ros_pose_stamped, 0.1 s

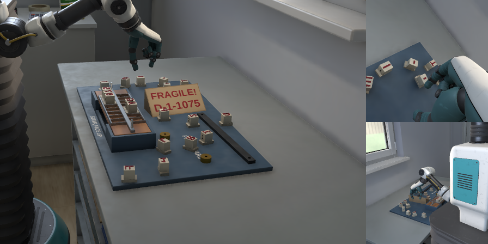R 538 -173 113, 0 0 -100, 85 53 0, 25, tips 15 19 124, 15 75 125, 6 44 74, -10 41 66, -22 39 60. Base. Camera 427 -1546 548, 16 90 -41, 99 -15 5
pose: {position: {x: 0.5381, y: -0.1728, z: 0.1132}, orientation: {x: -0.483, y: -0.875, z: 0.000, w: 0.001}}
gripper: {position: 0.0248}
thumb: {thumb_x: 0.0147, thumb_y: 0.0193, thumb_z: 0.1245}
index: {index_x: 0.0150, index_y: 0.0748, index_z: 0.1254}
middle: {middle_x: 0.0062, middle_y: 0.0435, middle_z: 0.0739}
ring: {ring_x: -0.0103, ring_y: 0.0406, ring_z: 0.0664}
little: {little_x: -0.0217, little_y: 0.0389, little_z: 0.0596}
base: {forward: 0.0000, left: 0.0000, turn_left: 0.000}

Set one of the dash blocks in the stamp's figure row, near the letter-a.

pose: {position: {x: 0.5747, y: -0.1311, z: 0.1124}, orientation: {x: -0.421, y: -0.907, z: 0.000, w: 0.001}}
gripper: {position: 0.0247}
thumb: {thumb_x: 0.0146, thumb_y: 0.0194, thumb_z: 0.1244}
index: {index_x: 0.0150, index_y: 0.0747, index_z: 0.1254}
middle: {middle_x: 0.0067, middle_y: 0.0433, middle_z: 0.0736}
little: {little_x: -0.0215, little_y: 0.0387, little_z: 0.0598}
base: {forward: 0.0000, left: 0.0001, turn_left: 0.000}
